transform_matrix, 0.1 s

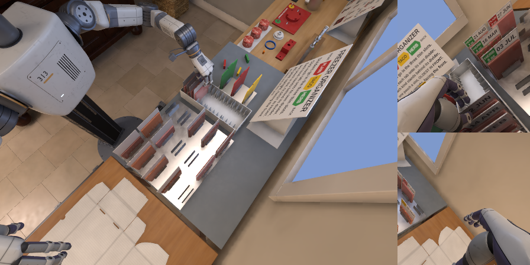R 450 -401 465, 0 0 -100, 100 0 0, 96, tips 15 -12 123, 21 106 124, 4 106 125, -13 107 122, -28 104 102. L 551 309 153, 6 -1 -100, -93 35 -5, 16, tips 15 -31 124, 24 -63 126, 6 -62 125, -10 -41 61, -22 -39 56. Base. Camera 730 -209 906, -12 33 -94, 93 37 1
right matrix: 0.000 1.000 0.000 0.450 1.000 0.000 0.000 -0.401 0.000 0.000 -1.000 0.465; gripper: 0.096; thumb: 0.015 -0.012 0.123; index: 0.021 0.106 0.124; middle: 0.004 0.106 0.125; ring: -0.013 0.107 0.122; little: -0.028 0.104 0.102
left matrix: -0.351 -0.935 0.055 0.551 -0.936 0.351 -0.008 0.309 -0.011 -0.055 -0.998 0.153; gripper: 0.016; thumb: 0.015 -0.031 0.124; index: 0.024 -0.063 0.126; middle: 0.006 -0.062 0.125; ring: -0.010 -0.041 0.061; little: -0.022 -0.039 0.056
base: 0.000 0.000 0.000

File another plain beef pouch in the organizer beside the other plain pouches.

left matrix: -0.351 -0.935 0.055 0.551 -0.936 0.351 -0.009 0.309 -0.011 -0.055 -0.998 0.164; index: 0.024 -0.062 0.126; middle: 0.006 -0.063 0.125; ring: -0.010 -0.042 0.063; little: -0.022 -0.039 0.057
